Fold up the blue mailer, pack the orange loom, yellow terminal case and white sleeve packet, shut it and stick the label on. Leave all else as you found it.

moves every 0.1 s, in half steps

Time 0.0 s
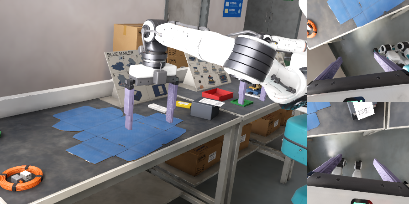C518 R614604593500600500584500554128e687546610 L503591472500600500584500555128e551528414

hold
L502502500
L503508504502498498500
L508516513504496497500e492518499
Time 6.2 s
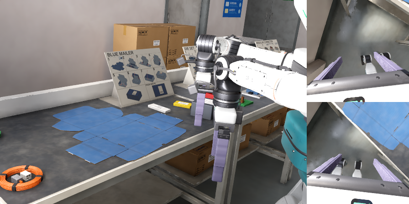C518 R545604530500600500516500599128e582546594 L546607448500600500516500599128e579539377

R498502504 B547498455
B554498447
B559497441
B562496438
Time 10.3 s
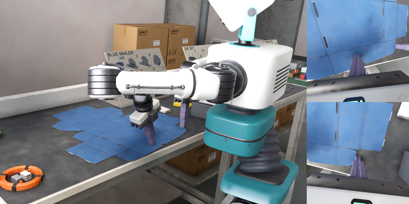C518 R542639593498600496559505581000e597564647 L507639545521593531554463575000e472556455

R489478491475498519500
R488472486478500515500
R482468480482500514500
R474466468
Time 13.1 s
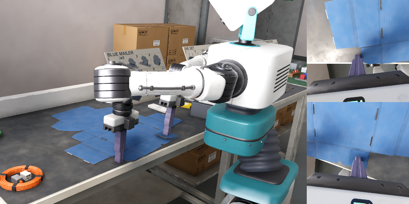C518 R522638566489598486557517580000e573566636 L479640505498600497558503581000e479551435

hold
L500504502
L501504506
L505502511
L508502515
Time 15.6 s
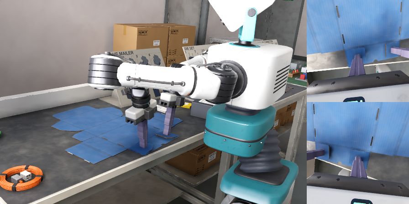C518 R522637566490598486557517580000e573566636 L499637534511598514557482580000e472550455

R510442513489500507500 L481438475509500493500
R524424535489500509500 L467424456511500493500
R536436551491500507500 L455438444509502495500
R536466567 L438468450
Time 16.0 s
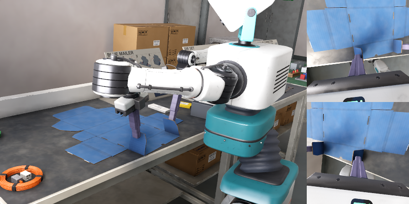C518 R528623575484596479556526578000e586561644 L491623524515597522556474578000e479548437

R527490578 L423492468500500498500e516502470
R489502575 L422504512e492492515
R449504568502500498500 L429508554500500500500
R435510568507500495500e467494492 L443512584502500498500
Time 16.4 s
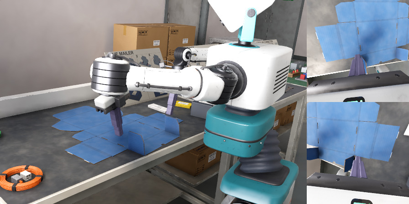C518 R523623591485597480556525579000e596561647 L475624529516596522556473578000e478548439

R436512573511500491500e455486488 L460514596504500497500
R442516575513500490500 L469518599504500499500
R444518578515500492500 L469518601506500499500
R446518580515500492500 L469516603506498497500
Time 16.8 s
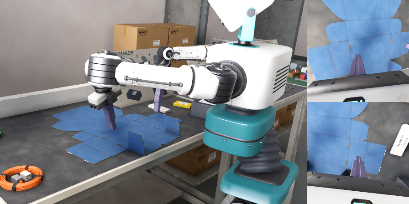C518 R510627607493599489558514581000e586559643 L467627551519595525555469577000e472549459

R446516580515500490500 L469516601506498497500
R444516580515500492500 L469518601506500499500
R444520578515500492500 L470522597506500499500e506524597
R453534567515500494500 L475534588506500499500
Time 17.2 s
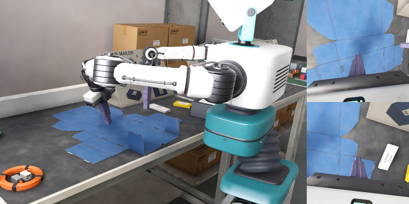C518 R498631624501600498558501582000e573559637 L460631572522593529554464576000e471555481

R463548552513500496500 L479548570506498499500
R478546530 L489548539
R493536509 L496536514
R500518502 L498520502
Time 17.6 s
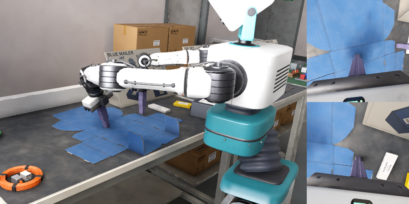C518 R494640629502600502558497582000e567563632 L458638579522592531554462575000e473561492

hold
R498504502
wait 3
R493502495 L500518500
R489502489500502498500
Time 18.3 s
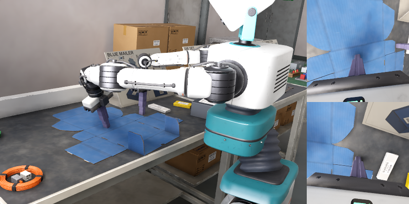C518 R494640629502600503558497581000e567563632 L458638579522593531554462575000e473561491

R488502486
R489500489498500502500
R491494491489500509500
R491486491480500516500
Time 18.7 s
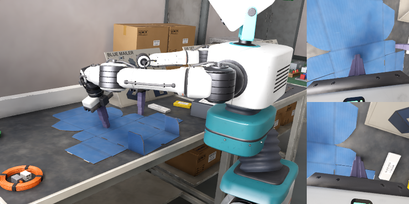C518 R493639627500600500559500581000e567563632 L458638579522593531554462575000e473561491

R491482491475498519500
R489480489473498519500
R488476484478500515500
R484472480484500512500
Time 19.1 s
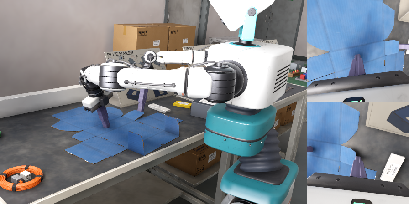C518 R492635627488598484558520579000e574564637 L458638579522593531554462575000e473561491

R476468467489498509500
R466466453
R457478440
R452494433
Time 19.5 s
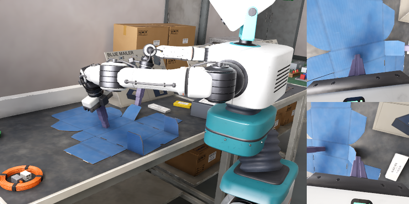C518 R487625621485597480557525578000e572561636 L457638579521593531554463576000e473561491

R452512432
R455524438
R462514451502500498500
R467524458504500497500
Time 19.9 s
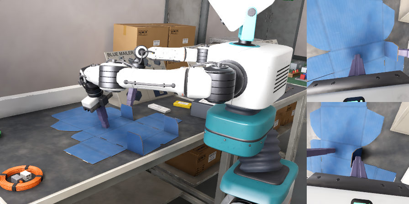C518 R478628607486597480557525579000e562562628 L457638579521593531554463576000e473561491

R470538464507500495500
R477548473509500495500 L504512500
R486548484506500497500 L497482492496502501500
R491540493504500499500 L485452476493502505500e493462489
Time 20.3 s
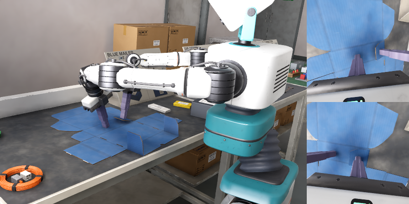C518 R473637601489598485557518580000e555565620 L457637578521593529554464576000e473560491

R498522498 L460454447487500510500e493458479
R500518498e498504498 L441484420480500514500e493468475
R500518498498500498500 L433504411478500515500e495476473
L431502411478500515500e495484477
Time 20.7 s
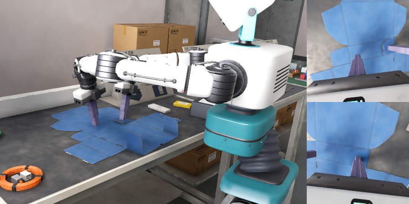C518 R473638601490598486558517580000e554565619 L446631563512598517557479579000e472552485

L429500410476500515500e498482482
L432504415478500515500
L443524426480500514500
L457544444485502510500
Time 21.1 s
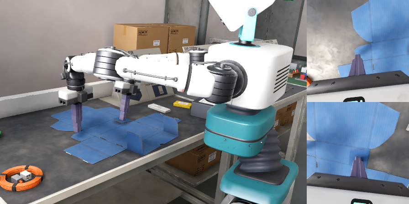C518 R473638601490598486558517580000e554565619 L432633544501600501558498581000e471550481

L475546471491502507500
L491534491
L498518500
hold
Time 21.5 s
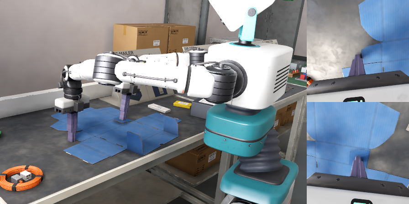C518 R473638601490598486558517580000e554565619 L430640540498600498559503581000e471554481

hold
L501504506
L504502513500498500500
L508502517
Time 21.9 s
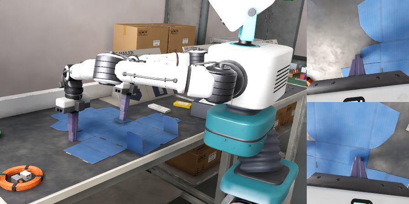C518 R473638601490599486558517580000e554565619 L430640541497600497558504581000e471554482

L508500515500498498500
L506494513511500491500
L506488513522500483500
L506482515527502479500
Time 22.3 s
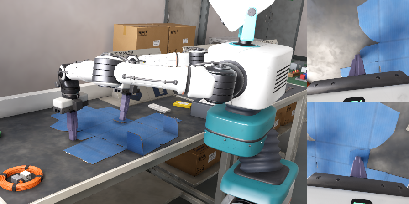C518 R473638601490599486558517580000e554565619 L430638542505600506557492581000e471554479

L508480515527502481500
L512476520522500485500e497500477
L515472524518500488500e499494490
L524468537511502491500e502486502
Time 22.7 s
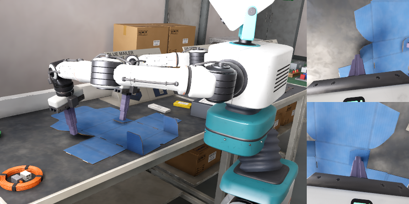C518 R473638601490599486558517580000e554565618 L432632543513597520556476579000e471555474

L534468551e502484514
L545478562
R499518494 L548492567
L537494555
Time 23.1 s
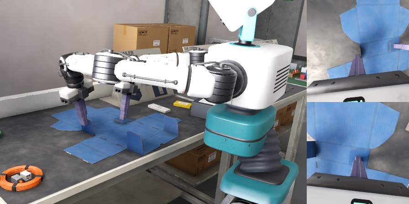C518 R473638601490599486558517580000e554565619 L440627555515597521557475578000e471552479

L536500553
L534512551498500502500
L530526546496500503500
L526540537493500505500
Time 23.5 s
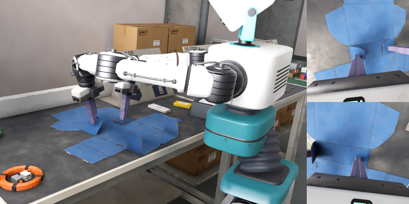C518 R473638601490599486558517580000e554565619 L447630566513597518557478579000e472553486

L521548529491500505500
L512548518494500503500e510510532
R500510496 L503534508e504508515
R503474504494498503500 L493484493504500499500
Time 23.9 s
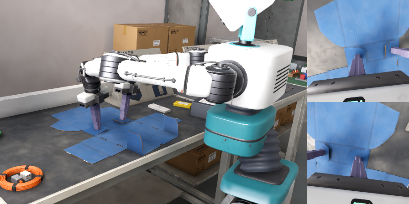C518 R473637601490598486558517580000e554565619 L450637569511598515557482580000e474555493

R510434519489498507500 L482442480509500493500
R527418546489500509500 L469424460509500493500
R547436560 L463434445509500495500
R564474569 L464464431e492480436
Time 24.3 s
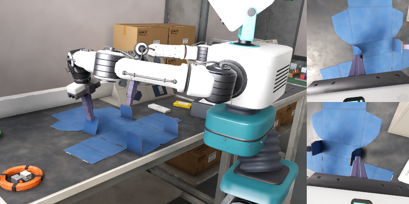C518 R480623612485597480556525579000e563560629 L443623559514597521556474579000e471551482

R577502564502500496500 L475488424
R592516552509500491500 L520492434
R602518537513498490500 L565488452
R607518532516500488500 L586496476500500498500
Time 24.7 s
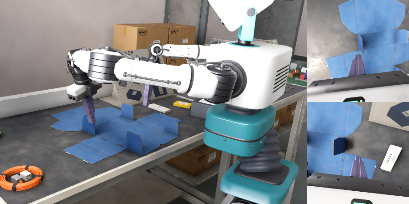C518 R501626622490599488557516581000e580560641 L450621546514597522556474578000e471548465

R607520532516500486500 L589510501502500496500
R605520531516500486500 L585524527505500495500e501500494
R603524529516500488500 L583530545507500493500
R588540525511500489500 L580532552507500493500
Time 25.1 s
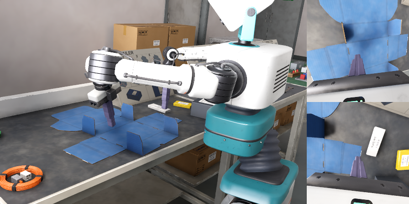C518 R524631629498600500558501581000e596559647 L469626553518595526555469577000e471548463

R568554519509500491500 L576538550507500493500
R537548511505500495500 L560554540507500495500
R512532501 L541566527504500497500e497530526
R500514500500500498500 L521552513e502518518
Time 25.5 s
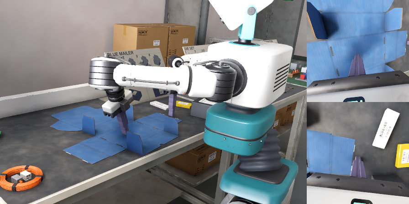C518 R531640631502600503558497581000e602561648 L481638561521593529554464576000e471554469

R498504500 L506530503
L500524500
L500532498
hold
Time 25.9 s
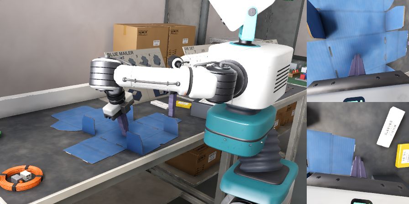C518 R531640631502600503558496581000e601562648 L481639561520593530554464576000e471554469

L500530498
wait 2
R495502495
R491502491
R490502487
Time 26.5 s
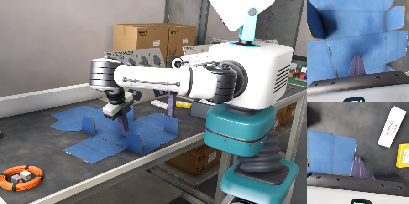C518 R530640630502600503558496581000e600562647 L481639561521593530554464576000e471555469

R490500487498502502500
R491492491489502509500
R493484495478500515500
R491480493473498519500
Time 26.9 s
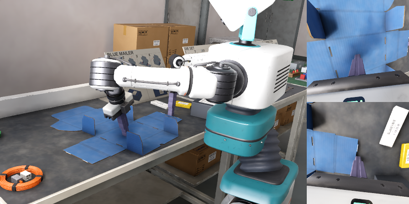C518 R529638628496600496559506581000e604562648 L481639561521593530554464576000e470555469

R491480493476498517500
R487478488480500514500
R486474484482500512500
R482474480482500512500
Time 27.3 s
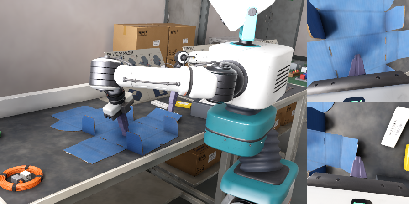C518 R528633627486597481557524579000e612562649 L481639561520593530554464576000e471555469

R479478475484500512500
R467486460484500512500
R455494444482498512500
R451500439482498512500
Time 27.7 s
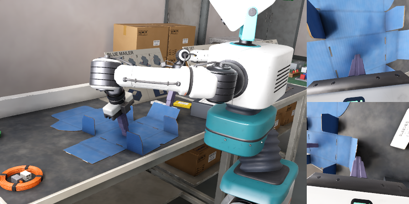C518 R523629620478593470554537576000e612564649 L481639561521593530554464576000e471555469

R456498446482500512500e482510498
R474510468489500507500e492506499
R489528491494500503500e500508500
R500544504500500498500
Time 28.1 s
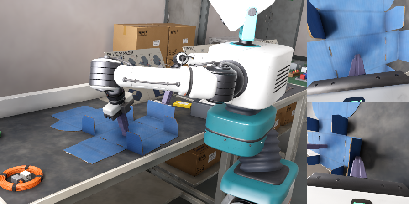C518 R518631612473589463552546572000e610565648 L481639561521593530554464576000e471555469

R503548508507500495500
R501534504
hold
R498508500
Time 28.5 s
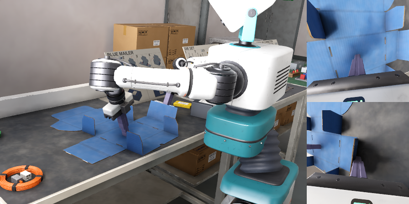C518 R519637613475590466553543573000e609567648 L481639561521593530554464576000e470555469

hold
hold
hold
R496504503
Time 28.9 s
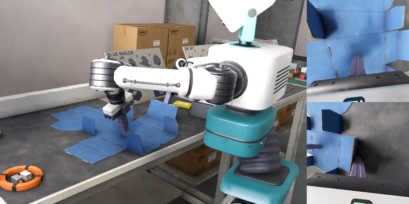C518 R519637613475590466553543573000e609567648 L481639561521593530554464576000e470555469

hold
hold
R496502501
hold
hold
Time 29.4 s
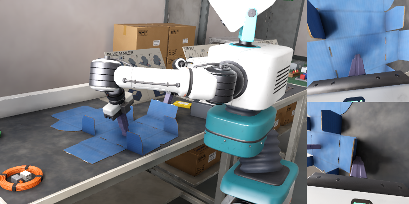C518 R518637613475590466553543573000e608567648 L481639561521593530554464576000e471555469

R492504497
R489504491
R491498491
R491488491
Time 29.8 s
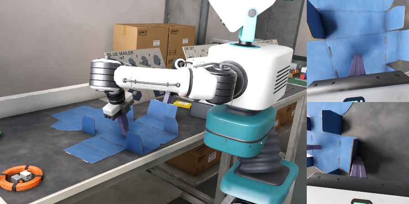C518 R518637613475591466553542573000e607567648 L481639561521593530554464576000e470555469

R491484491
R489480489500500500500
R484468482502500496500
R477456471507498495500
